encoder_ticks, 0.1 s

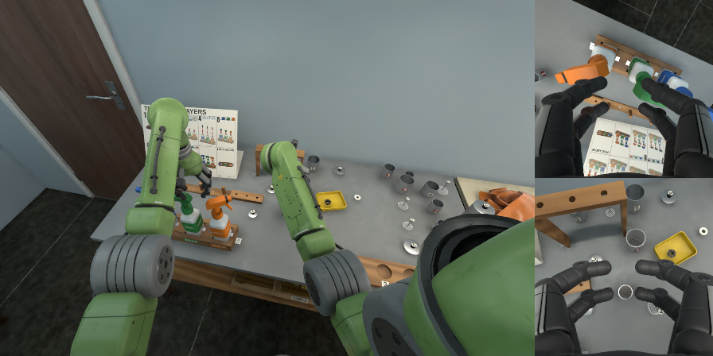R joints 4 -14 78 40 131 91 -77, 619 -326 200, 42 -40 -82, -69 -72 0, 25, tips 18 -21 131, 18 20 131, -18 21 131, -18 -21 131. L joints -20 34 48 29 58 -146 -25, 611 2 271, -1 0 -100, 24 97 0, 40, tips 18 28 146, 18 -28 147, -18 -28 146, -18 28 146. Torso joints 786. Base. Head -22 48. Camera 108 -31 831, 62 -25 -74, -37 -93 0
2090,1894,2936,2498,3533,3089,1169,25,18,-21,131,18,20,131,-18,21,131,-18,-21,131,1818,2439,2594,2380,2711,392,1761,40,18,28,146,18,-28,147,-18,-28,146,-18,28,146,786,0,0,2048,1799,2592

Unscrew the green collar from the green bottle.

2090,1895,2936,2497,3533,3089,1169,25,18,-21,131,18,20,130,-18,21,131,-18,-20,131,1838,2442,2624,2320,2663,454,1989,41,18,28,146,18,-29,147,-18,-28,146,-18,28,146,786,0,0,2048,1800,2592
